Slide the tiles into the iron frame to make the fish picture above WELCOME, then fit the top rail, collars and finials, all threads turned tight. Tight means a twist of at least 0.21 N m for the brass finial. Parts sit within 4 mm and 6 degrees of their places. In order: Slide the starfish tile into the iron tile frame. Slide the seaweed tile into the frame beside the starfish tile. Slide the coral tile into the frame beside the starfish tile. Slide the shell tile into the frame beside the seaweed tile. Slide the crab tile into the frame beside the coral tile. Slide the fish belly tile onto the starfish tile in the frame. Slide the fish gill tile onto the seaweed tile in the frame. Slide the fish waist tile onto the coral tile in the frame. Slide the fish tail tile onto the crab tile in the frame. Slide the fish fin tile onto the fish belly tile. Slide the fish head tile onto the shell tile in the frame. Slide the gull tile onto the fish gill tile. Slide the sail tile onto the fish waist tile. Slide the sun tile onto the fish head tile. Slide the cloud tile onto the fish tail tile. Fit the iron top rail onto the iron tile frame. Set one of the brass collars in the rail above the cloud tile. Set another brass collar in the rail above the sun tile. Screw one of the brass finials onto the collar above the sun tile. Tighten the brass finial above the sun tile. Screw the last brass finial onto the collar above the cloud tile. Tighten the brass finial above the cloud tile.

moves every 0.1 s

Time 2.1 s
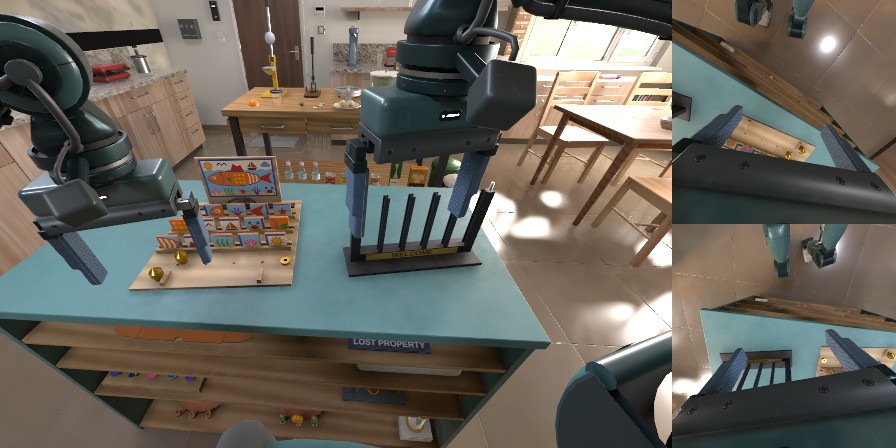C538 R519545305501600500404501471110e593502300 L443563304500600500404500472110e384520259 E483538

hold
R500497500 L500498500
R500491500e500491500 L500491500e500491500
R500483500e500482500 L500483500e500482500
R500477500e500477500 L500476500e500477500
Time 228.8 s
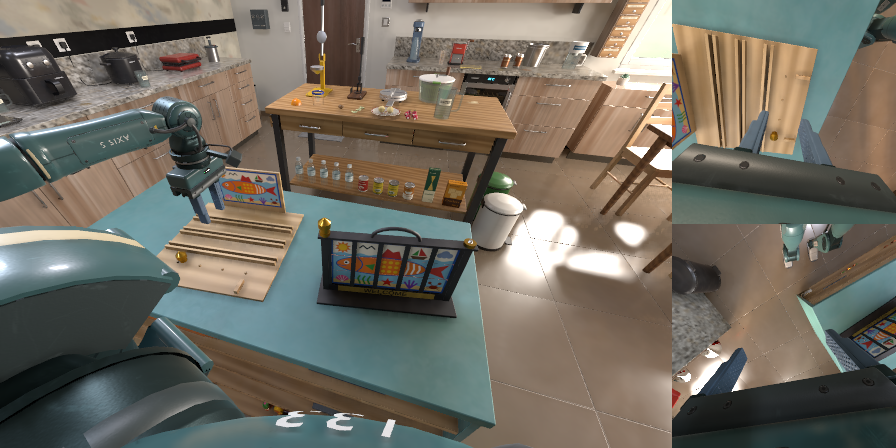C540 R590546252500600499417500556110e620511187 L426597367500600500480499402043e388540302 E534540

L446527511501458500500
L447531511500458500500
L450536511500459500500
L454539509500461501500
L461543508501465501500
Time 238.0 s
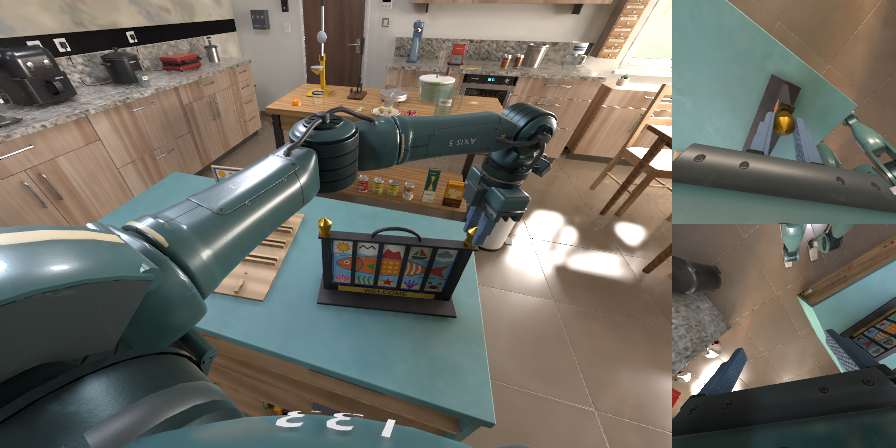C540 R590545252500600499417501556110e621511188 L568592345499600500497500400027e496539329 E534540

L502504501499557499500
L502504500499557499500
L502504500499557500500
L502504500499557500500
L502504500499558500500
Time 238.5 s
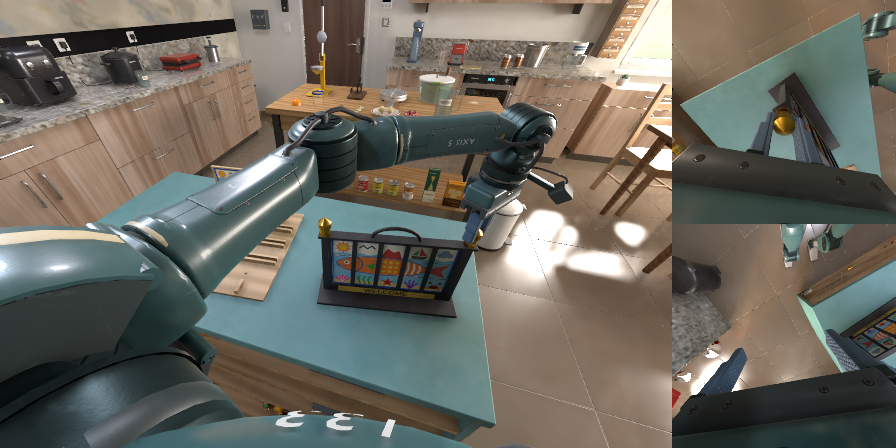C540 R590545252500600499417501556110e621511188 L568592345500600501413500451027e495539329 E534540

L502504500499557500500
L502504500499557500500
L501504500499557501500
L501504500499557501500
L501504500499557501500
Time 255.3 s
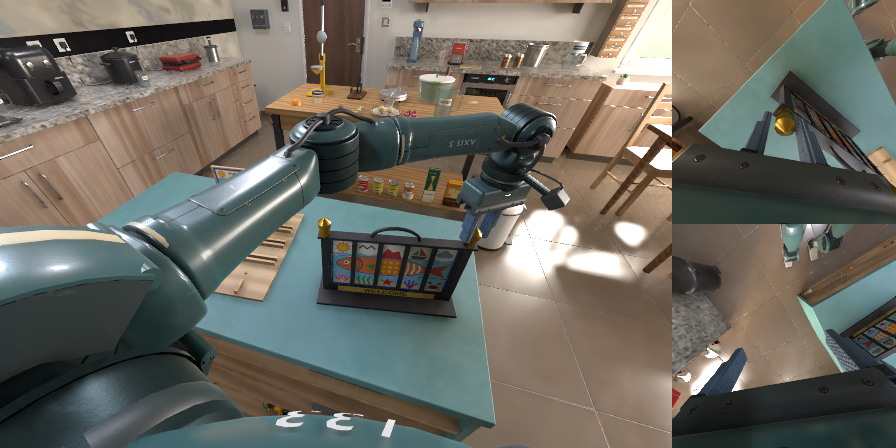C540 R590546252500600499417500556110e621511187 L568592345499600500405500469035e495539329 E534540

L500500500500444500500
L500500500501444500500
L500500500501443500500
L500500500500443500500
L500500500500444500500
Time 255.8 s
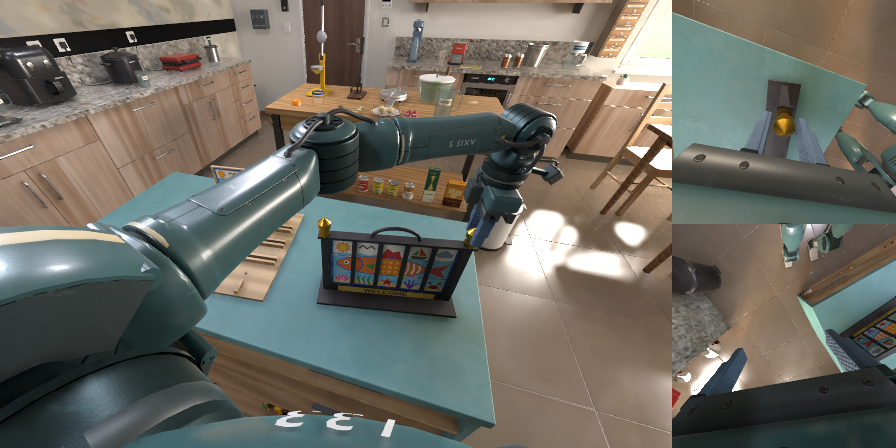C540 R590546252500600499417500556110e621511187 L568592345500600500489500401035e495539329 E534540

L499500500500444500500
L500500500501444500500
L500500500501444500500
L500500500500443500500
L500500500500443500500
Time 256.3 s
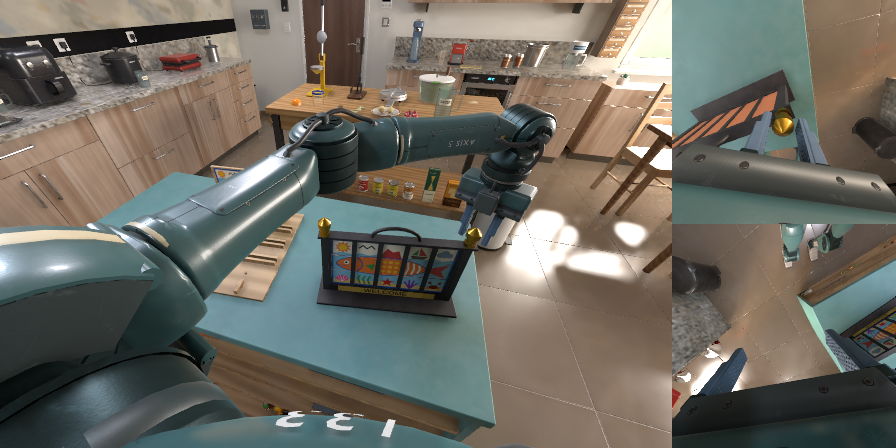C540 R590546252500600499417500556110e620511187 L568592345500600500580500440035e495539329 E534540

L500500500500444500500
L500500500500444500500
L500500500500444500500
L500500500500443501500
L500500500500444501500
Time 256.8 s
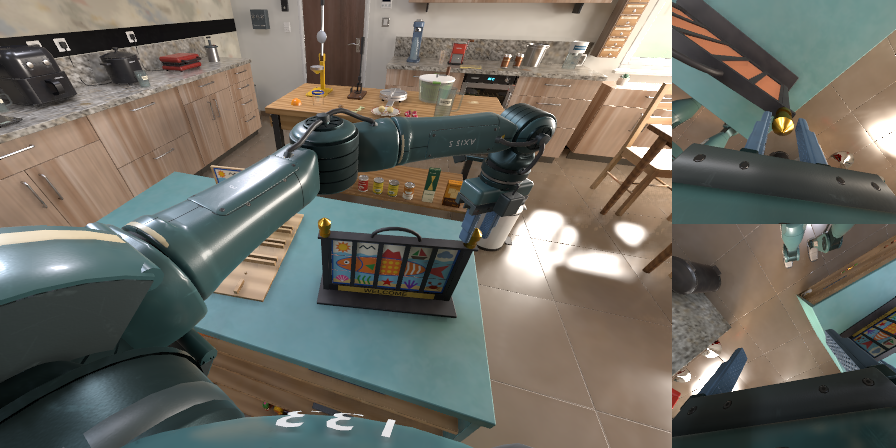C540 R590546252500600499417500556110e621511187 L568592345499600500592501538035e495539329 E534540

L500500500501456500500
L500500500501478500500
L500500500500494500500
L500500500
L500500500500500500465
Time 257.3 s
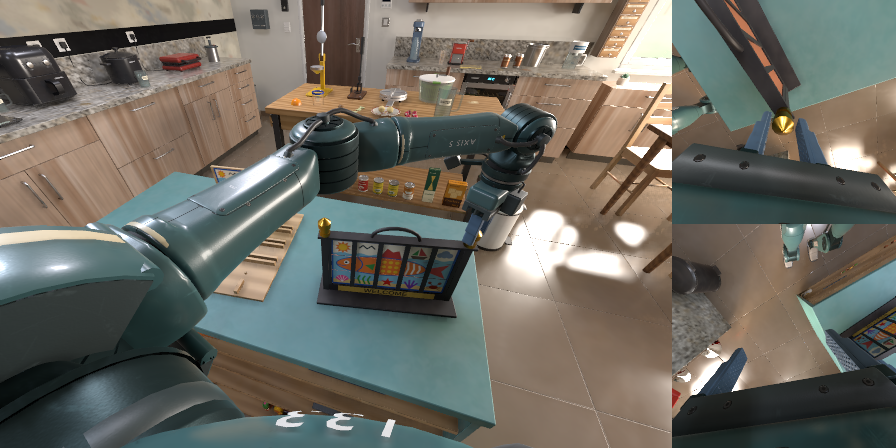C540 R590546252500600499417500556110e620511187 L568592345499600500577500564035e495539329 E534540

hold
hold
hold
L501500501500513500500
L501500501500535500500
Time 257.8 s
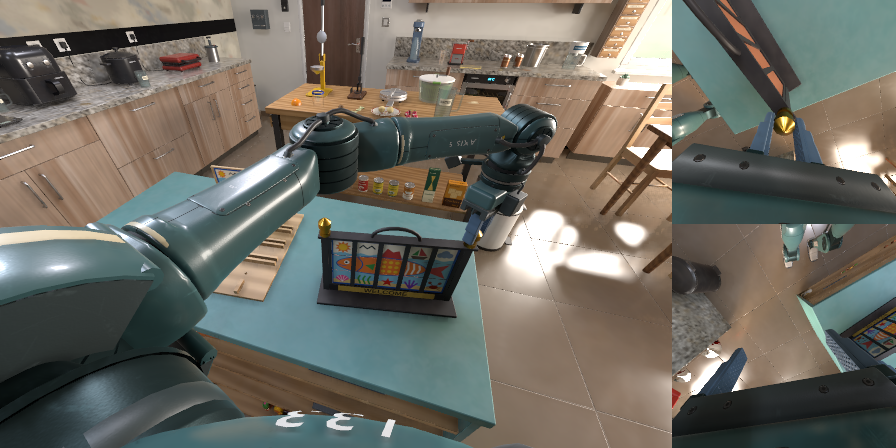C540 R590546252500600499417501556110e621511187 L568592345499600500581501559027e495539329 E534540

L501500501499551500500
L501500501499556500500
L501500501499556500500
L501500501500557500500
L501500501500557499500
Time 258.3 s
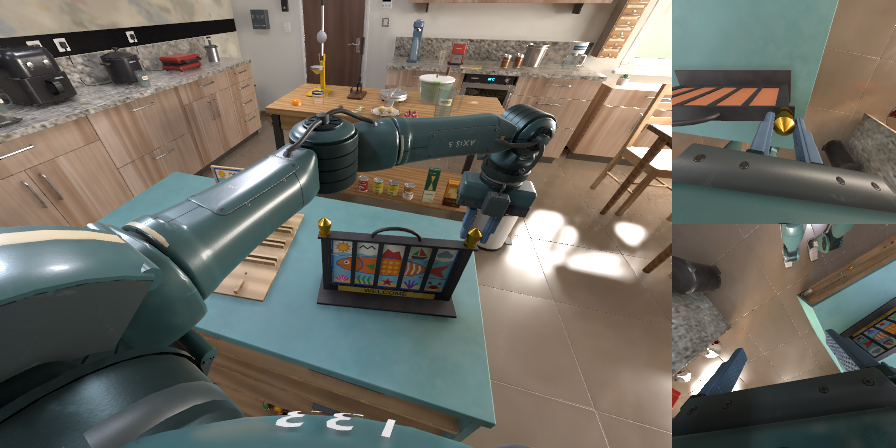C540 R590546252500600499417501556110e621511187 L568593345499600500590501456027e495539329 E534540

L502500501499557499500
L502500501499557500500
L502500501499558499500
L502500501499557499500
L502500501499557499500
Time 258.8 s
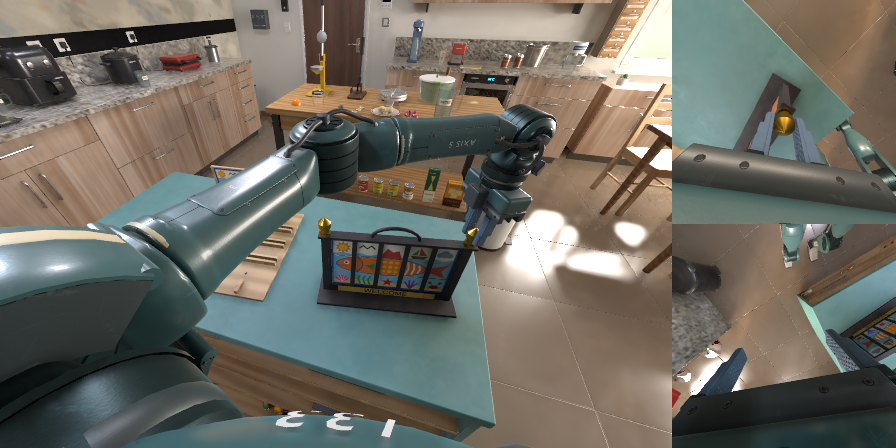C540 R590546252500600499417501556110e621511187 L568593345499600500508500400027e496539329 E534540

L502500501499557499500
L502500500499557499500
L502500500499557499500
L502500500499557500500
L502500500499557500500
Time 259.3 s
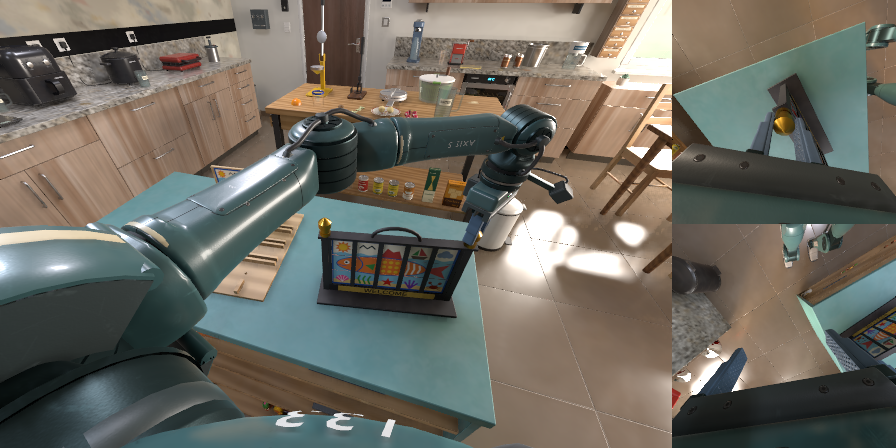C540 R590546252500600499417501556110e621511187 L568593345499600501418500443027e495539329 E534540

L502500500498557500500
L502500500498558500500
L501500500499557500500
L501500500500557500500
L501500500499557500500
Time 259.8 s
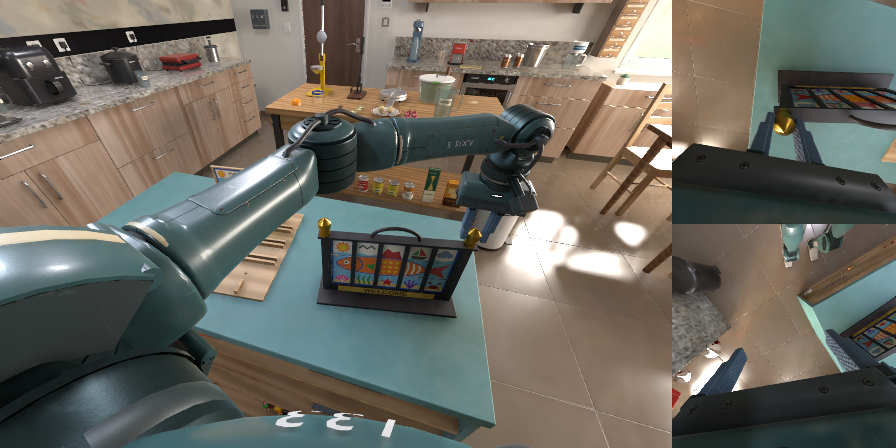C540 R590546252500600499417501556110e621511187 L568593345500600500409500541027e495539329 E534540

L501500500499557500500
L501500500500557500500
L501500500500545500500
L501500500500523500500
hold
